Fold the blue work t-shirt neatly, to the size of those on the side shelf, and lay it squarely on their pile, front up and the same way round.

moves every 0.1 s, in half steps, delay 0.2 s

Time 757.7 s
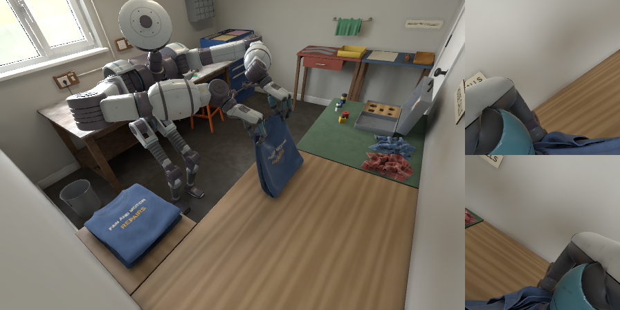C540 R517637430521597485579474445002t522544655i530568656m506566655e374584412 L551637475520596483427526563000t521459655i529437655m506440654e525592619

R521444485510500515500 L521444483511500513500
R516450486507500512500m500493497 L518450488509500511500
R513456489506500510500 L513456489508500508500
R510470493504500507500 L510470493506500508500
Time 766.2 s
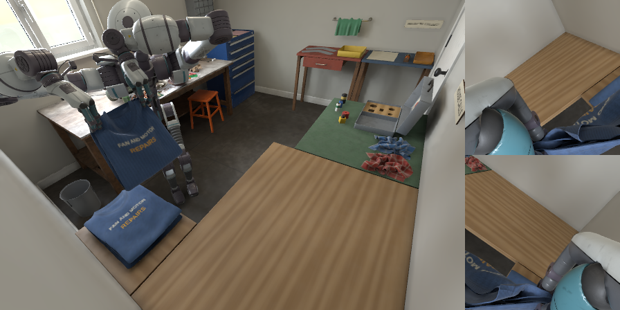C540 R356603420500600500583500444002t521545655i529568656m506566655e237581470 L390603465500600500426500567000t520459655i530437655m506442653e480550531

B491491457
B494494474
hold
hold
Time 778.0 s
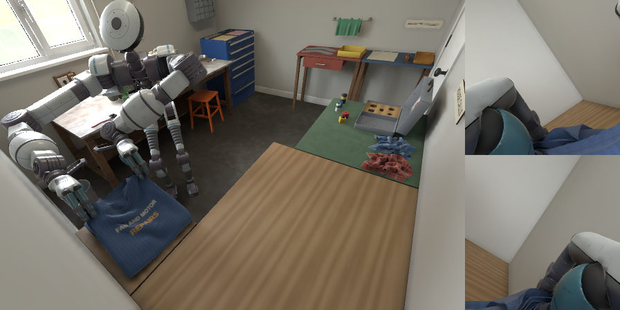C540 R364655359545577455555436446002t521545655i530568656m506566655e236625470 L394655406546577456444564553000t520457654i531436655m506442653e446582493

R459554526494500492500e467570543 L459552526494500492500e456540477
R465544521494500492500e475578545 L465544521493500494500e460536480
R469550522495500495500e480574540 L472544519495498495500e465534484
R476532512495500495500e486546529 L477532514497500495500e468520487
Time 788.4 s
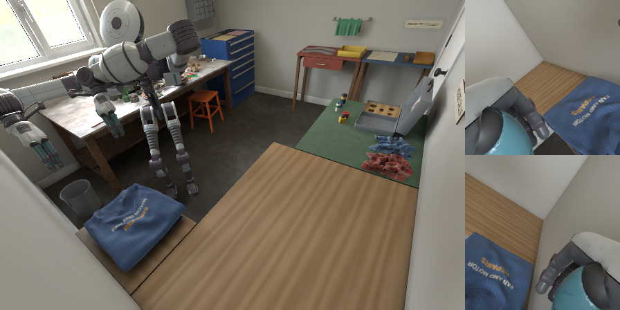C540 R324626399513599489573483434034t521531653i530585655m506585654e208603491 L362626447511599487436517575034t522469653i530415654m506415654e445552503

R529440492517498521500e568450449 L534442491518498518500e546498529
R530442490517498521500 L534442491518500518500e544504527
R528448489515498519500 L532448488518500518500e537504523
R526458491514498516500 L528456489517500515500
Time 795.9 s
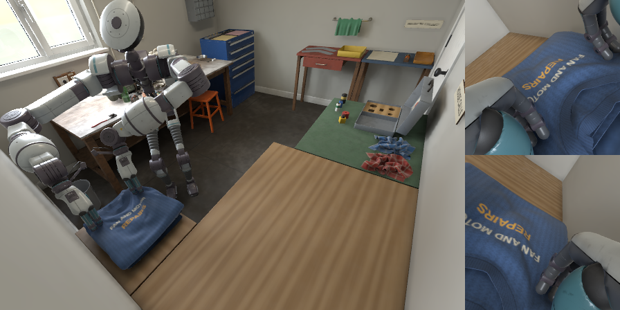C540 R344688376502600497571496430035t521530654i530585654m506585655e237622469 L371687418502600497439504579034t521469653i530415655m506415655e449594492

R481502507 L487504515i501501500
R481502507t500501500 L487504515t500499500
R484504506 L488504513t500496499
R488504505i501499501 L490504512
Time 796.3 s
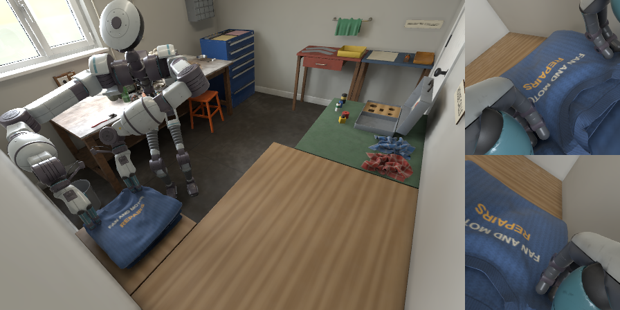C540 R341688378503600497572496430035t521530654i530585654m506585655e234622471 L368687421502600497439504579038t521474654i530415655m506415655e448594491

R491502504 L493504509e498494499
L494504507i499500500
Lt500499500m500502499
Ri499498499
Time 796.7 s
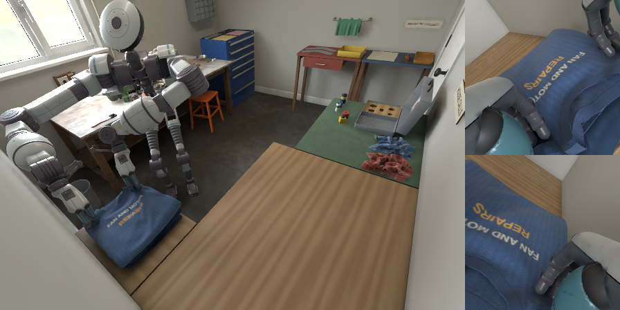C540 R338688379503600497572496430035t521530654i531586655m506585655e232622472 L367688423502600497439504579035t521470653i531415655m506414655e447594491

hold
hold
R496500499e501492498 L498498501
R496494501 L498494501
R495484503 L497486503
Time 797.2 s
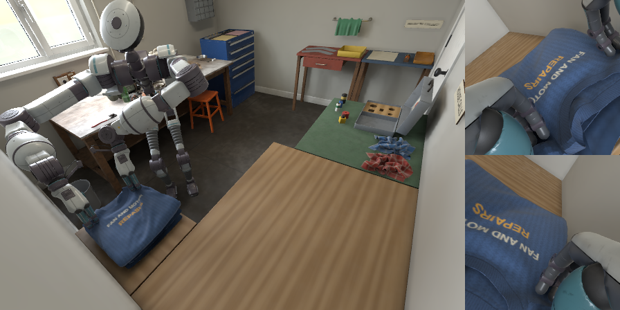C540 R338688379503600497572496430034t521531654i530585655m506585655e232622472 L366688423502600497439504579034t521469653i530415655m506415654e447593491

R497476503 L495478503i500501500
R497464503 L495466505
R496460505i500501500m500501500 L496462505i500499500m500499500
R496462507 L496462505i500499500e503474505
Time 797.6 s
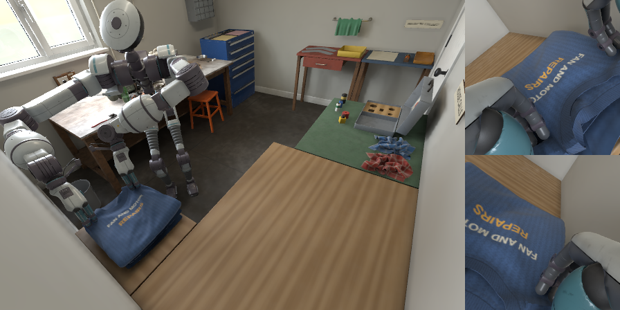C540 R337686379503600497571496430033t521531654i530584655m506584655e231620473 L366685424502600497439504579033t521469653i530415655m506416654e447592491

R498470506 L497468503e499474502
R499482502 L498482501e499484502
R500494500 L500494500e498496501
hold
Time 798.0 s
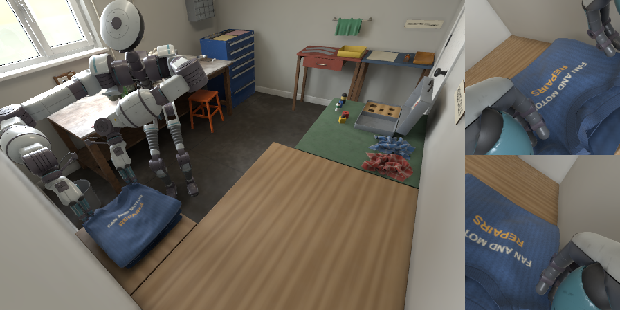C540 R337678380503600497571496430034t521530654i530585655m506585655e229618473 L365677425502600497439504579034t521469653i530415655m506415654e447587492

hold
hold
hold
R498498501
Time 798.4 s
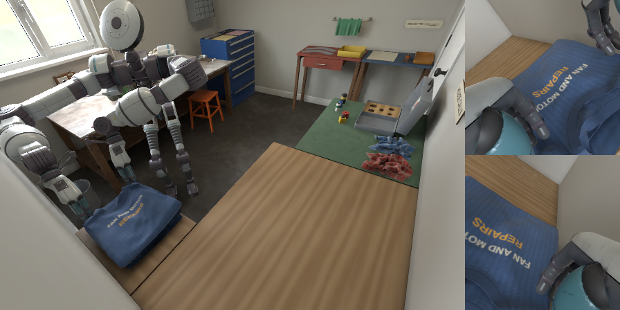C540 R337677380502600497571496430034t521530654i530585655m506585655e229617473 L365677425502600497439503579034t521469653i530415655m506415654e447587492

hold
hold
hold
R499490502 L499490502m500499500
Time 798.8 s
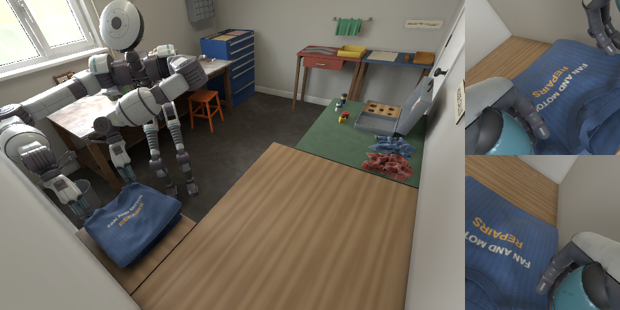C540 R337677381502600497571496430034t521530654i530585655m506585655e229617474 L365677425502600497439503579034t521469653i530415655m506415654e447587492

R499478504502498501500t500499500i500501500m500501500 L501476504t500501500i500499500m500498500
R498460506501498502500 L502460507501498502500
R497450510503498503500e501472496 L504450509503498503500t500502500i500498500m500498500
R497436512505498505500t500498500i500502500m500502500 L503438511505498504500t500502500i500498500
R495426511505498505500t500499500i500501500m500501500 L503426513507498504500e512460516
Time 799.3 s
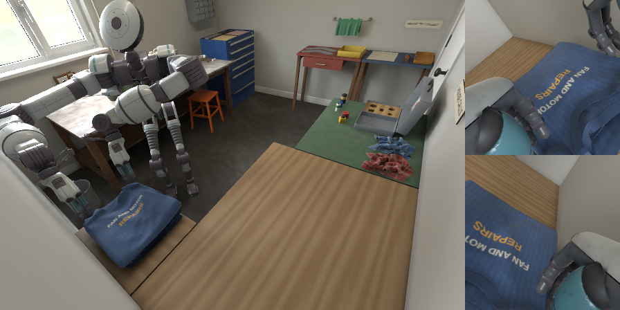C540 R336673381502600498572497431036t521530654i530586655m506586655e229616474 L365672426502600497438503579036t521470653i530414655m506414654e449585493

R496420513505498505500t500497500i500503500m500503500 L504420516507496504500t500503500i500498500m500498500e514456518
R494420515505496505500t500499500i500501500m500501500 L506420516507496504500t500502500e517456521
R496420515505496505500t500497500i500503500m500503500 L506422516505498504500t500503500i500497500m500497500e517460521
R498422514507498506500t500499500i500501500m500501500 L508422517505498504500t500501500i500499500e515462521
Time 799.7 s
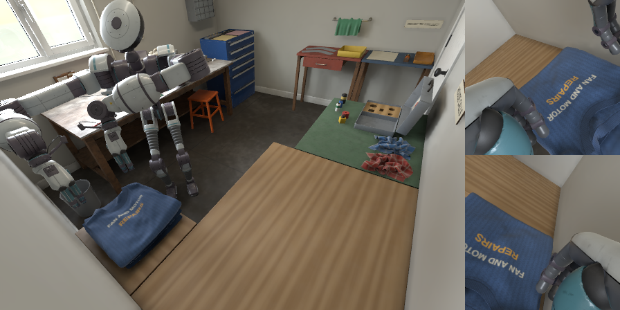C540 R335659384499600501573502432039t521528654i530588655m506588655e229609473 L366658429499600501437498578040t521472653i530412655m506412654e452577496

R498420514507498506500t500496500i500504500m500504500 L510422517507498504500t500503500i500497500m500497500e517466521
R498422514507498506500t500499500i500501500m500501500 L512422518507498504500t500502500i500499500m500499500e516464523
R498422516505498505500t500496500i500503500m500503500 L511424520507498504500t500504500i500497500m500497500e516466523
R498422516505498505500t501499500i500501500m500501500 L511422520505498505500t500502500i500499500m500499500e518466526
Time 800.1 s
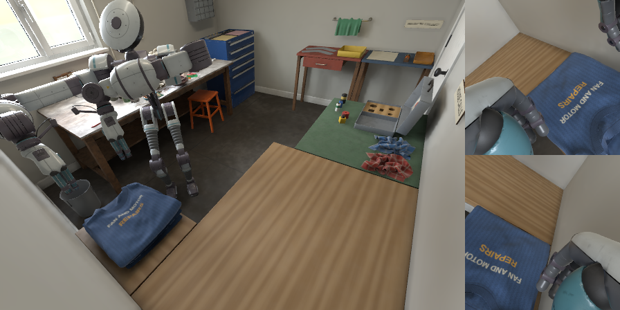C540 R334642387495600505574507433044t521526654i530590655m506590655e230602473 L367641433495600505436493576045t521474653i530409655m506409654e455569501

R497420518505498505500t501496500i500504500m500504500 L513424520505498505500t501503500i500497500m500497500
R500420516505498505500t500499500i500501500m500501500 L515422521505498504500t501501500i500499500m500499500
R500422516505498505500t500496500i500503500m500503500 L517424521507498504500t500503500i500497500m500497500
R500426516506500508500t500499500i500501500m500501500e518458495 L515426521507500504500t500501500i500499500m500499500e513468527
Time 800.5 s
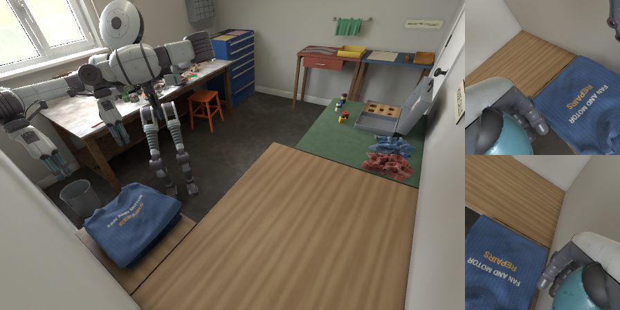C540 R334626391491599508575511435050t521523654i530593655m506593655e232594472 L369625437492599509435488575051t521478653i530407655m506406654e459563506

R500432516505500505500t500496500i500503500m500503500e518456497 L511434520505500504500t500503500i500497500m500497500
R500442515503498505500t500499500i500501500m500501500 L510444517503498503500t500501500i500499500m500499500
R497458510503498503500t500497500i500503500m500502500 L509458513t500503500i500497500m500498500
R498472506503500503500i500502500 L507472506504500501500i500498500
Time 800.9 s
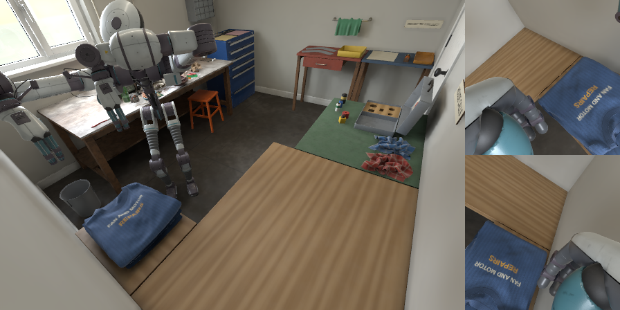C540 R334610394488599511575516436055t521520654i530596655m506596655e235587471 L372610442489599512435483574055t521480653i530404655m506404654e462556511

R499486502 L503486503
hold
hold
hold
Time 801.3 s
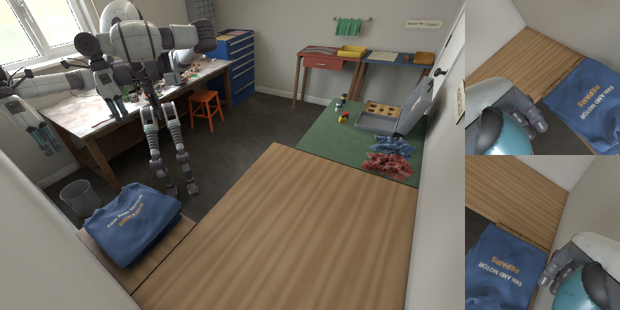C540 R333604396486598512575519436060t521518654i530598655m506598655e237583471 L374604444487598514435481573060t521482653i530402655m506402654e463554513

hold
hold
hold
hold
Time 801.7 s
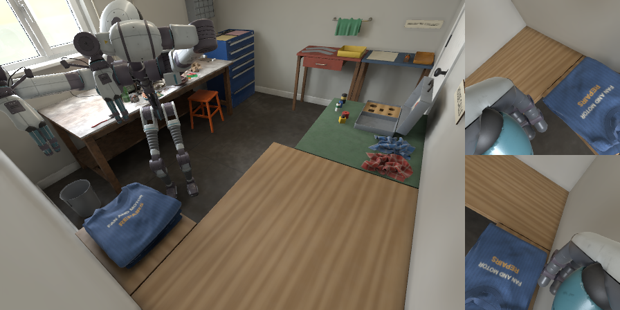C540 R333603396486598512575519436060t521518654i530598655m506598655e237583471 L374604444488598514435481573060t521482653i530402655m506402654e463554513

hold
hold
hold
hold
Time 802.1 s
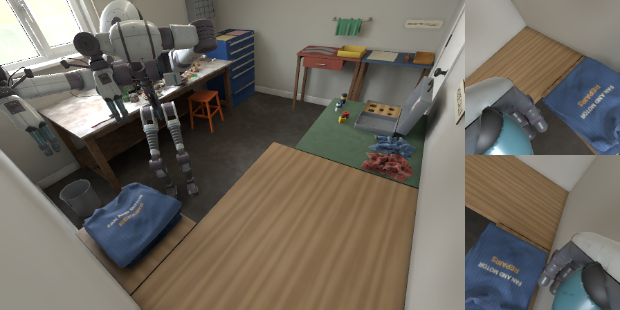C540 R333604396486598512575519436060t521518654i530598655m506598655e237583471 L374604444488598514435481573060t521482653i530402655m506402654e463554513

done
